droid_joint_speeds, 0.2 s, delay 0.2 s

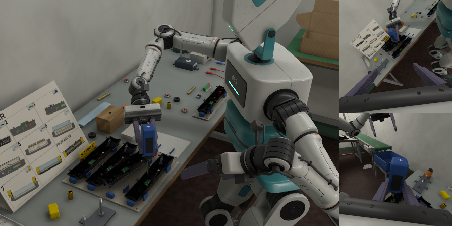R joints 96 35 -111 100 -21 27 -77, 457 72 164, -1 90 -45, 100 1 0, 42. L joints -21 68 62 112 119 -97 117, 350 381 288, 41 -62 -67, -91 -24 -34, 128. Torso joints 326. Base. Camera 641 1219 1009, -18 -84 -52, -98 20 3

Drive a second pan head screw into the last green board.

[-0.02, 0.00, 0.01, -0.02, 0.00, 0.01, -0.01, 0.75, 0.00, 0.00, 0.00, 0.00, 0.00, 0.00, 0.00, 0.00, 0.000, 0.000, 0.000, 0.00]
